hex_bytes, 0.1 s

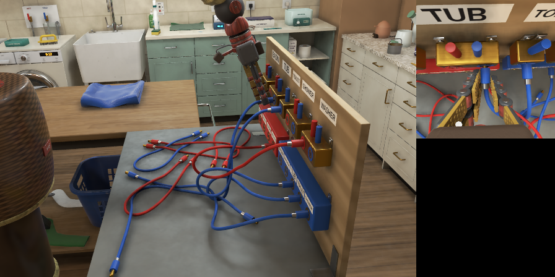R 153 400 1095, 36 93 -4, 6 -6 -100, 16. Base. Camera 664, -2 44 90, 100 4 0

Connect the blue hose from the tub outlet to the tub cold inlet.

8057FE7FB7B58087E2FF0800800800
